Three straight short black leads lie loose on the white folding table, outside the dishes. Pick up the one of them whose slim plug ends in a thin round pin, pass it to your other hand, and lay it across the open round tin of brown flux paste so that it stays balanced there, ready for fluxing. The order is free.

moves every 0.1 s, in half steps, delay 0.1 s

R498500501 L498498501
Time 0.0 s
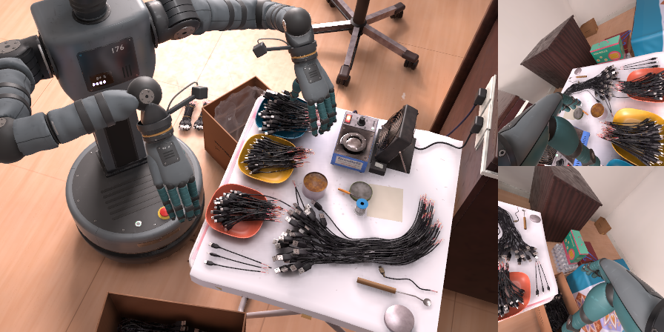C556 R474739396500600500545500411096t515488623i521606624m504606625r487607622l472604602e399697396 L542754461500600500455500589096t515512623i521394624m504394625r487393622l472396602e516742536

Rm500498500
Ri498500500m500481499r500489501l500498501
Ri496500500m500456485r500458494l502476507
Ri495500500m502446462r502437467l506446496
Rm502461457r503451448l507440468
Ri498500500m502484470r502479458l505463455
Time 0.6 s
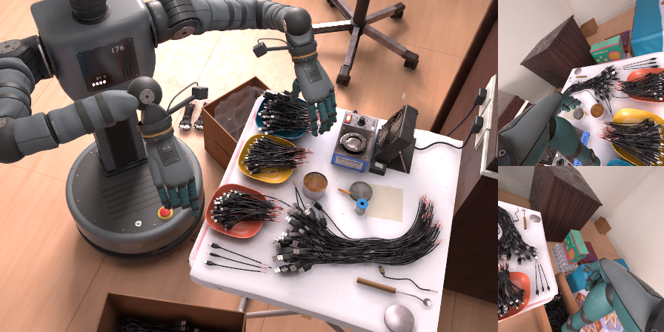C556 R474739396500600500545500411076t515488623i517605624m505552598r489549601l476560605e399697396 L542754461500600500455500589096t515512623i521394624m504394625r487393622l472396602e516742536

Rl501490466
Rm500499494
Rm500500496r500500498l500502495
Rr500500498l500501497 Lm500502500
Rr500500498l501500498 Li498500500m500519499r500511501l500502501
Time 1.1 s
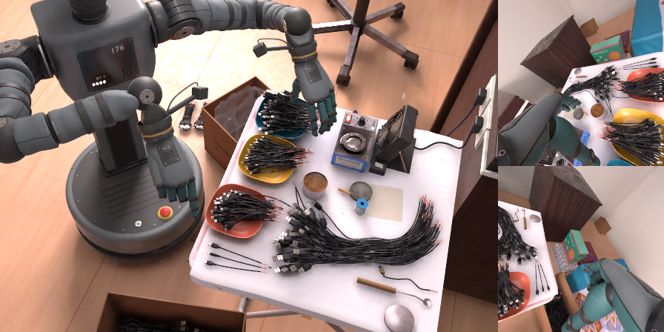C556 R474739396500600500545500411072t515488623i515606624m506544575r490539569l478539561e399697396 L542754461500600500455500589096t515512623i521394624m504394625r487393622l472396602e516742536

Rr500500498 Li496500500m500544485r500542494l502524507
Li495500500m502554462r502563467l506554496
Lm502539457r503549448l507560468
Rr500501499 Li498500500m502516470l505537455
Ll501510466
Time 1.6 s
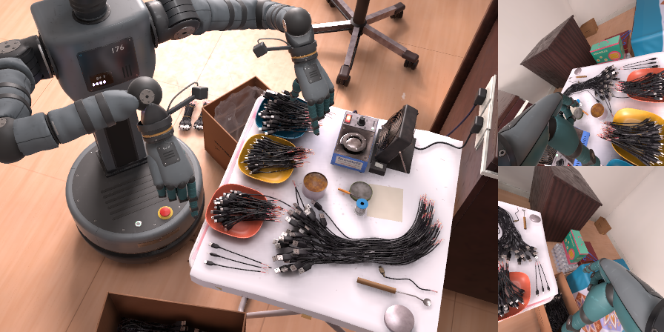C556 R474739396500600500545500411072t515488623i515606624m506544575r490539567l479539560e399697396 L542754461500600500455500589072t515512623i516396624m506455584r490460579l478460585e516742536

Lm500501494
Lm500500496r500500498l500498495
Lr500499496l501499497
L497500497
L494500490498502501500r500500498l500500499
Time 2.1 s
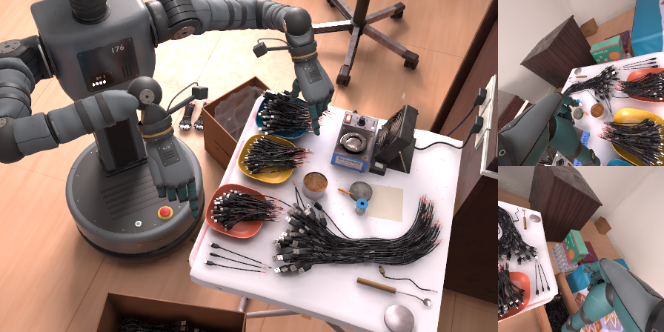C556 R474739396500600500545500411072t515488623i515606624m506544575r490540567l479539560e399697396 L542754461500600500455500589072t515512623i515394624m506456575r490460568l479461560e516742536

L493500481497504503500r500500499e508502488
L492502473495504504500e510502481
L490502468495504504500e512500480
R496498501 L487502462495504504500e513498478
L486502458496504506500e516496475
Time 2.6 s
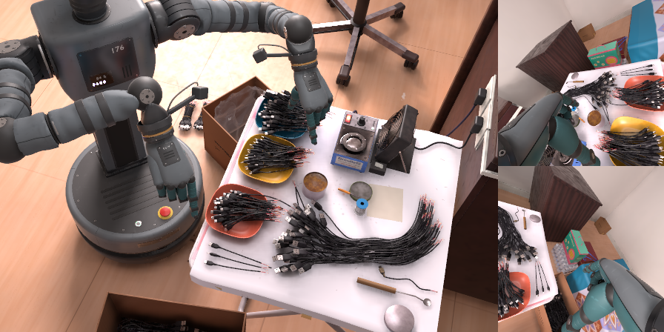C556 R474739396500600500545500411072t515488623i515606624m506544575r490540567l479539560e399697396 L540755454496600497458501591072t515512623i515394624m506456575r490460566l479461560e518742532

L485502455494506507500e516494475
L484502453494506507500e517494472
L484502453496504506500e517492472
L485502455497504503500e517488472
L485502456497504503500e516486475
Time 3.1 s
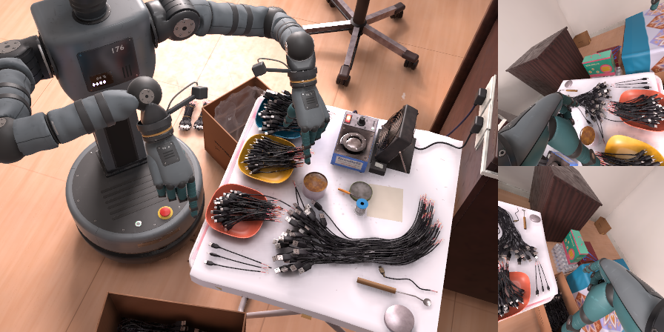C556 R474738396500600500545500411072t515488623i515606624m506544575r490540567l479539560e399697396 L536756440490599494462502593072t515512623i515394624m506456575r490460566l479461560e523740525

R498500501 L487502460497502503500e515484473
L490502463497500503500e514482475
L493504466499498503500e513480478
L497504471e512478480
L501504476500498500500e511480483
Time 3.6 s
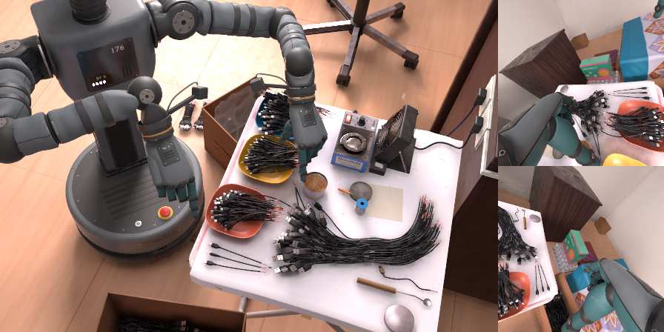C556 R474738396500600500545500411072t515488623i515606624m506544575r490540567l479539560e399697396 L534757430487599493463501593072t515512623i515394624m506456575r490460566l479461560e527735518

L504504481501496502500e509480486
L505504485500494500500e507480491
L508504488500494500500e506482493
L510504492500494500500e505484492
L509502495500494500500e504486494
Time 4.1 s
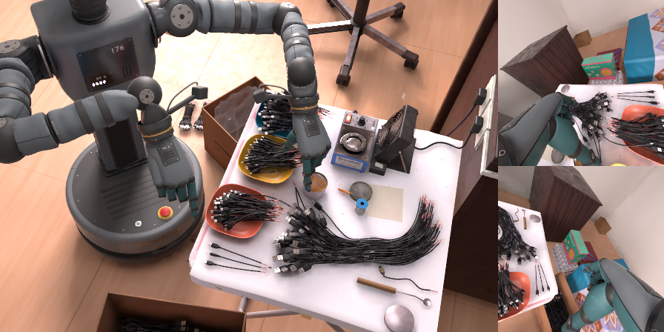C556 R474739396500600500545500411072t515488623i515606624m506544575r490540567l479539560e399697396 L536759425487599494459500591072t515512623i515394624m506456575r490460566l479461560e529729515

L507502497501494497500e503488492
L508502499e502492495
L506502500500498500500e501496497
L502500499500498500500e501498497
hold
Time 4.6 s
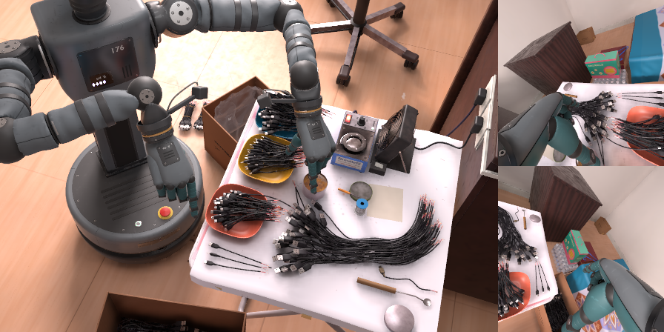C556 R474738396500600500545500411072t515488623i515606624m506544575r490540567l479539560e399697396 L539760424487599494456500590072t515512623i515394624m506456575r490460566l479461560e530725515

L498498501
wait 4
L496498501
hold
hold
hold
R500508500499504498500t500505501i500495501 Lt500495501i500505501
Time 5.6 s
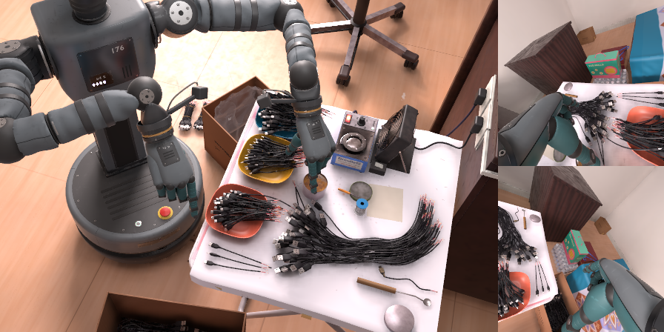C556 R474739396500600500545500411072t515488623i515606624m506544575r490540567l479539560e399697396 L538760424488599494455500589072t515512623i515394624m506456575r490460566l479461560e530725515

R502518499500508496500t500511502i500490502 Lt500489502i500510502
R504530499501512491500t500512501i500488501 Lt500488501i500512501
R506538498500514489500t500511499i500487495 Lt500489499i500513495
R506542498500516489500t500510494i500489491 Lt500490494i500511491
R507544497502518489500t500511487i501489484 Lt500489487i501511484
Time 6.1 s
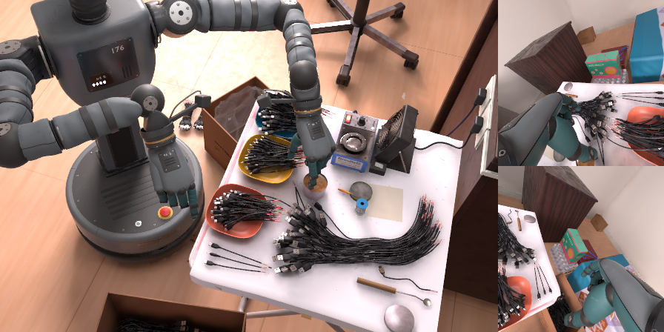C556 R476745396505600500537498407051t515501624i515590624m506544575r490540567l479539560e400700395 L538760424488599494455500589050t515499624i515410624m506456575r490460566l479461560e530725515

R507546497502518489500t501511484i501489487 Lt501489484i501511487
R507548497500518489500t501509488i501490492 Lt501491488i501510492
R506548498500520489500t501511494i501490498 Lt501489494i501510498
R506546498501520487500t501510498i501489500 Lt501490498i501511500
R506546498501518487500t501511499i501489500 Lt501489499i501505500
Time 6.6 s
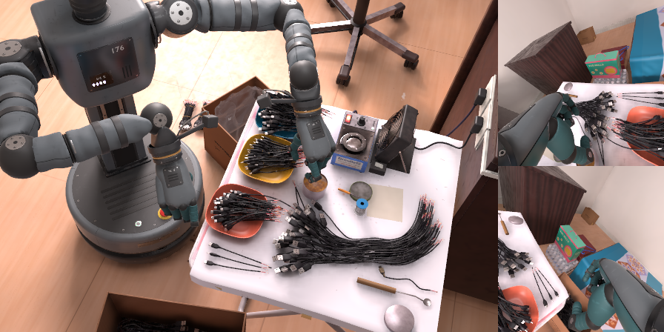C556 R478756395514599500522496403027t517517608i517573608m506544575r490540567l479539560e403708395 L538760424488599494455500589026t517483608i517427608m506456575r490460566l479461560e530725515

R506548498500518489500i500495500 Li500505500
R507548497500518489500t500505500i500496500 Lt500495500i500503500
R506548498502518489500t500503500i500499500 Lt499504500i500502499
R506548500501518487500t500498499i501494498m500500499r500500499l500501499 Lt500499498i502508497m500500498r500500498l500500498
R506546498499520487500t500498500i500499500m500499500l500501500 Lt500499500i500501500m501500500r499500500l501500500
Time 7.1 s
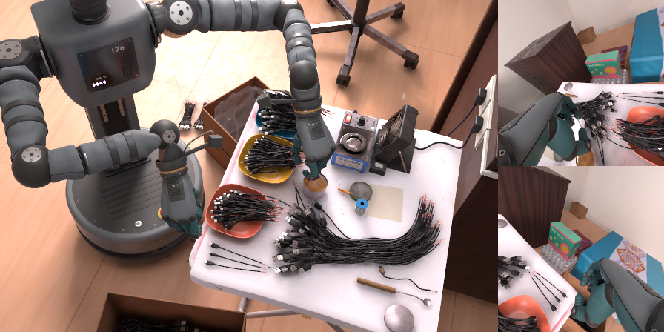C556 R481770394525597497504496400008t517530607i518562608m506544574r490540567l479539560e406717396 L538760424488599494455500589009t517470606i518436608m506456574r490460566l479461560e530725515

R504546499500520489500t500501500i500499500m500500501 Lt500497499i500503499m500500499r500500499l501500500
R504548499500518489500t501507498i501495498m500500499r500500498l500500499 Lt500499501i499497501m500500501r500500501l500500501
R502548499501518487500t500501500i500501500m500501500r500500501l500499500
R502546499501518487500t500501501r500500501
R503544501500518489500m500500501r500500501
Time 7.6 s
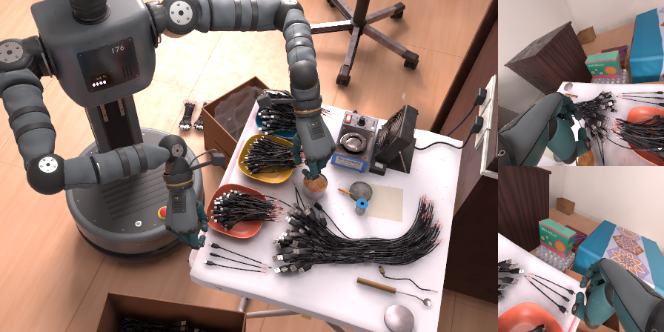C556 R483784393536593492483498401002t518533605i519558607m506543573r490540565l479539559e409727398 L538760424488599494455500589007t517469606i518438607m506456574r490460566l479461560e530725515

R501542502501516491500
R498536501500510496500
R498528501
R500518500499500498500
R498512501
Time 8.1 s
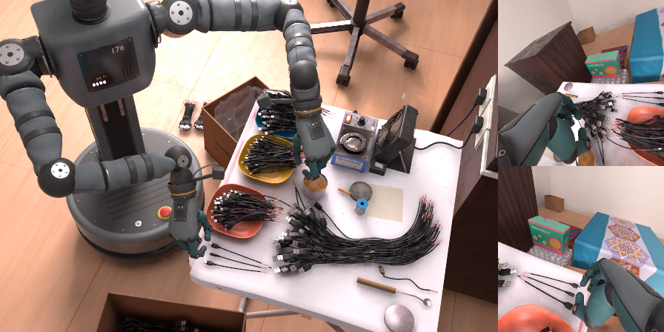C556 R484795393540591488472500404004t518533607i518561608m506544574r490540566l478539560e411735401 L538760424488599494455500589007t517469607i518437607m506456574r490460566l478461560e530725515

hold
R497500499
hold
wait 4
R496498501
hold
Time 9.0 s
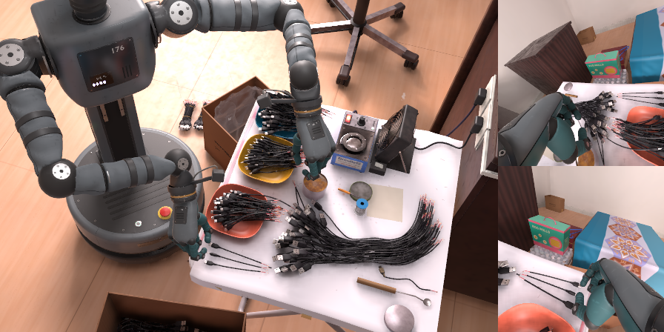C556 R484797393541590488472500404004t518533607i518561608m506544574r490540566l478539560e411736401 L538760424488599494455500589007t517469607i518437607m506456574r490460566l478461560e530725515

hold
hold
R500500500
R504500499
R508502499
R508502499
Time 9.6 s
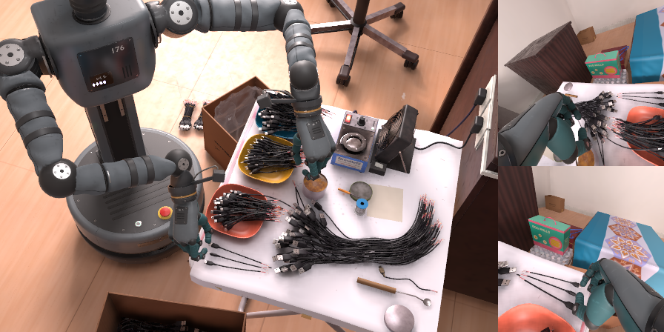C556 R485797392541590488472500404004t518533607i518561608m506544574r490540566l479539560e411736401 L538760424488599494455500589007t517469607i518437607m506456574r490460566l478461560e530725515

R508502499
R507504497
R507504497
R506504498
R506502498
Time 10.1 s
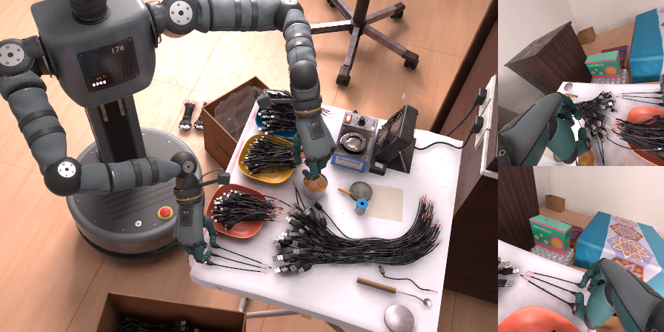C556 R488798391541590488472500404004t518533607i518561608m506544574r490540566l479539560e413736403 L538760424488599494455500589007t517469607i518437607m506456574r490460566l478461560e530725515

R508502499500500500500
R508504499
R506506498
R506504498
R506504500
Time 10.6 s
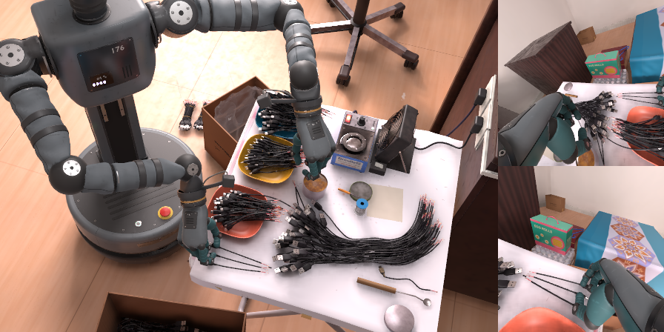C556 R490799391541591488472500404004t518533607i518561608m506544574r490540566l479539560e415737404 L538760424488599494455500589007t517469607i518437607m506456574r490460566l478461560e530725515

R506506498
R506506498e504516509
R504506499e502520510
R502506499500502500500e504518511
R502506499e504516509
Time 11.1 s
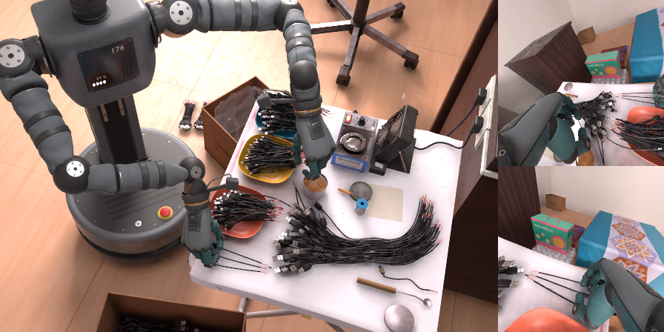C556 R492801390541591488472500404004t518533607i518561608m506544574r490540566l478539560e416739406 L538759424488599494455500589007t517469607i518437607m506456574r490460566l478461560e530725515

R502508499500500500500e504516509
R500508500e501516508
R498506501e499516509
R498506501e498512507
R498506501
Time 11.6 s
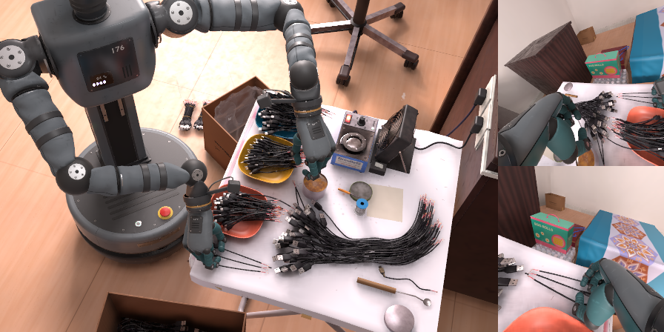C556 R492804390540591488472500404004t518533607i518561608m506544574r490540566l479539560e416744408 L538759424488599494455500589007t517469607i518437607m506456574r490460566l478461560e530725515

R498506501
R498504501
R498504501
R498506501
R498498501
hold
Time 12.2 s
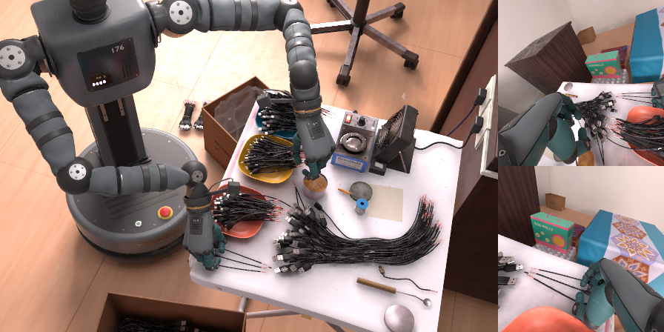C556 R492805390541591488472500404004t518534606i518561607m506544574r490540566l479539560e416745409 L538759424488599494455500589007t517469607i518437607m506456574r490460566l478461560e530725515

hold
hold
hold
hold
Rt499504500i500497500
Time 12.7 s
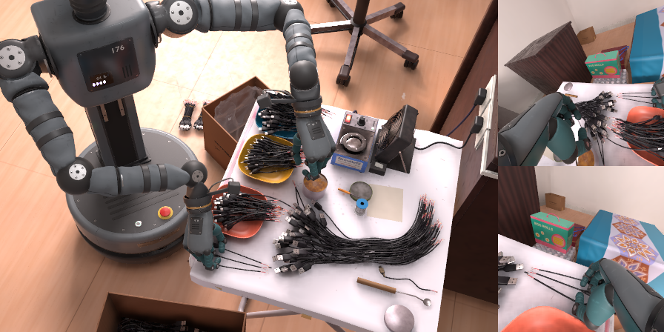C556 R492805390540591488472500404004t518533607i518561608m506544574r490540566l479539560e416745409 L538760424488599494455500589007t517469607i518437607m506456574r490460566l478461560e530725515

Rt499505500i500495500
Rt500505500
Ri501495500
Ri500495500
Ri501495500
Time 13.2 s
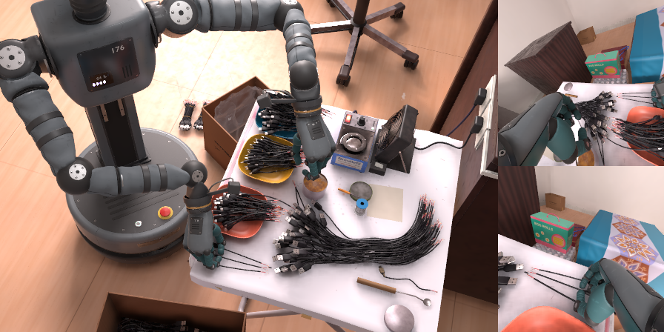C556 R492805390540591488472500404000t517538607i519556608m506543574r490540566l479539560e416745409 L538760424488599494455500589007t517469607i518437607m506456574r490460566l478461560e530725515

Rt500503500
Rt500504500
Rt500502498i500498498m500500499r500500499
Rt501503497i501496497m500500497r500500497l501501498
hold
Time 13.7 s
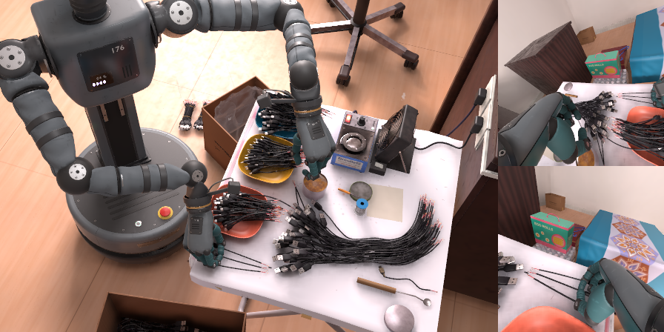C556 R492805390540591488472500404000t517540608i519553609m506543574r490540566l479539560e416744409 L538759424488599494455500589007t517469607i518437607m506456574r490460566l478461560e530725515

R498498501t501504498i501495498m500500497r500500497l501500497 L496498501
R498490501t500504498m500500497r500500497l500500498 L490500502499500503500
R498482501 L484500502
R498480501m500500497r500500497l500500498 L478500504498502505500
R499478503500498500500 L474500504497504508500
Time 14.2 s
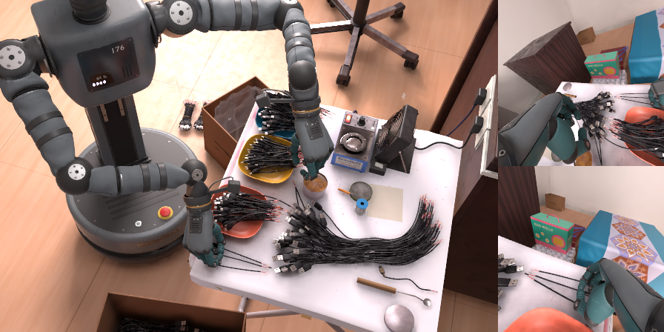C556 R492803390540591488472500404000t518539607i520552609m506543569r490540562l479539556e416744408 L537760424486599494455500589007t517469607i518437607m506456574r490460566l478461560e530725515

R500472504496494500500m500500497r500501498l501501498e500478489 L469502503495502508500
R500464506490488497500e495468482 L467502504495502510500
R498460507486480497500e490468480 L467502504495504510500
R499458509483474496500m500501498r500501498l500501499 L467502504495504508500
R500458511481472496500 L467502504497502508500
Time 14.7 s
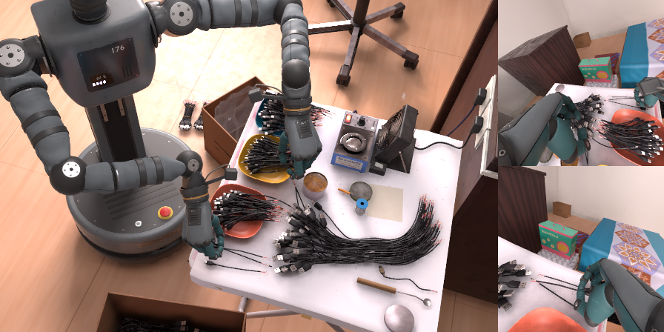C556 R493796391542590486479495402000t518539607i520552609m506544566r490541559l479540554e415737404 L530760425479597490458500591007t517469607i518437607m506456574r490460566l478461560e530723519

R501458513481472496500 L467502504497502510500
R503458514481472496500 L465502505495502510500
R504458516481470496500 L468502506495502510500
R503458518481470496500e494450485 L467502504495504510500
R503462520483472494500e509424490 L467502504497504508500
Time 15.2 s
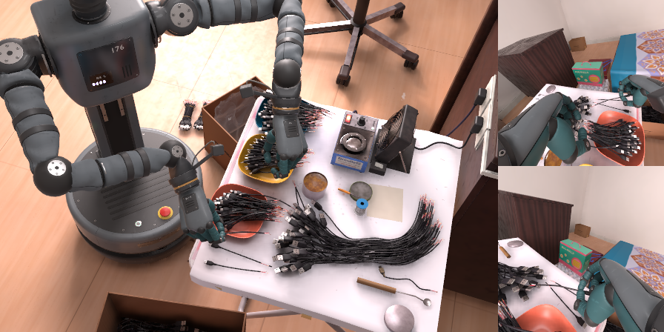C556 R494783394550585483508476403000t518539607i520552609m506545564r490541558l479541553e410730399 L520761426469594487460500592007t517469607i518437607m506456574r490460566l478461560e529720522

R506466521483474496500e522414500 L470502505497502508500
R504468522484476498500e525414510 L472502505497502508500
R503476518489480498500e531420520 L475502503497502508500
R502484516490484497500e534428528 L479502502498502505500
R503490514493488498500e536448531 L485500501497502503500
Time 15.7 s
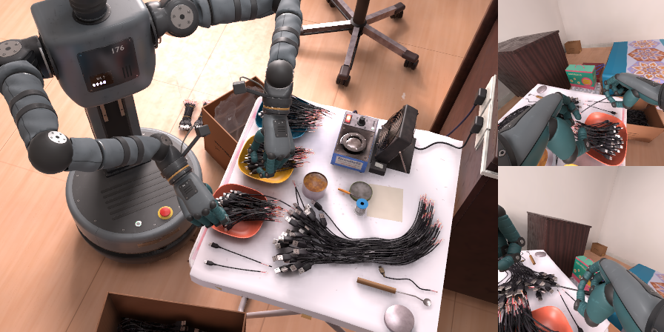C556 R496774400557581483529462412000t518539607i520552609m506545564r490541558l479541553e415708400 L512762426461591484462500593007t517469607i518437607m506456574r490460566l478461560e528719524

R501496508496494500500e527464526 L490500502
Re517484515
hold
R498500501
hold
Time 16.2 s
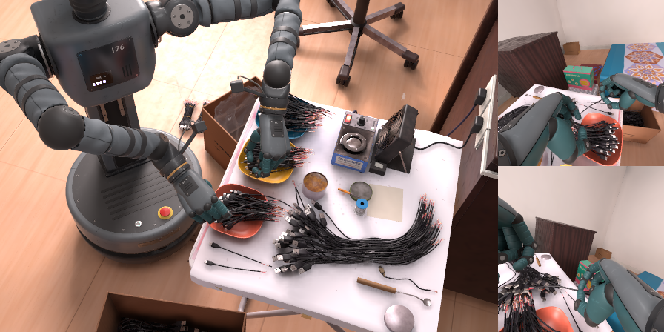C556 R496773402558579484533458415000t518539607i520552609m506545564r490541558l479541553e421699405 L510762427460590484463500593007t517469607i518437607m506456574r490460566l478461560e528718524

hold
L497498497
L494500485500498500500
L494502468501496502500
L491506448501496502500
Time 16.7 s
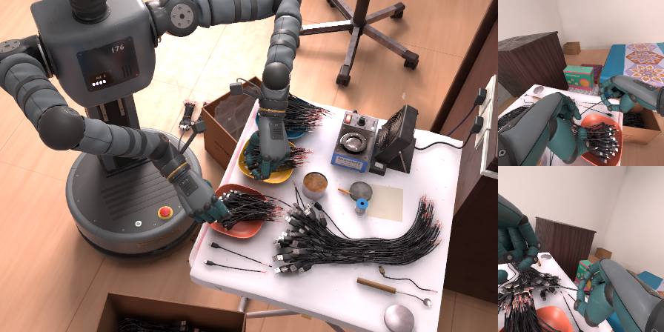C556 R496773402558580484533458415000t518539607i520552609m506545564r490541558l479541553e421699405 L509762424460590483462500593007t517469607i518437607m506456574r490460566l478461560e529720523

L486510437500494500500
R498498501499498498500 L480520437499492498500
L478530444499492498500
L479536461500494500500
L479538480498496501500
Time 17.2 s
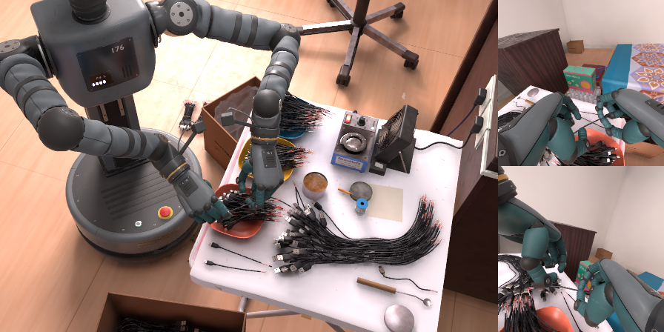C556 R496773402559579484534458416000t518539607i520552609m506545564r490541558l479541553e420700405 L505768408460590481457500590007t517469607i518437607m506456574r490460566l478461560e529736505

L484530491498496501500
L488520496
L491510499
hold
hold
